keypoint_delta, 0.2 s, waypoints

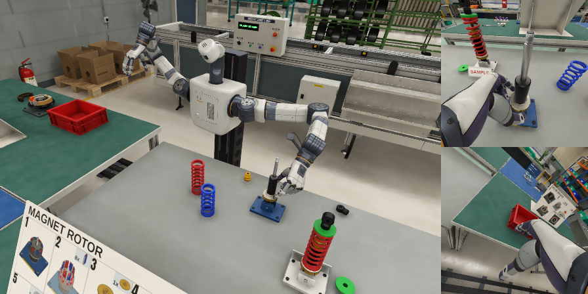R -426 464 1428, 0 100 0, -60 0 -80, 96, tips 15 -12 123, 21 106 124, 4 106 125, -13 107 122, -28 104 102. L 236 678 761, -60 80 6, 10 0 100, 38, tips 15 -10 124, 15 -83 125, 6 -44 74, -10 -40 66, -21 -40 59. Base. Camera 783, 2 55 84, 100 -4 0

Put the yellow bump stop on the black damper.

R500500500 L526487536499500488501500513t500490500i500506500m500500500r500500500l500501500
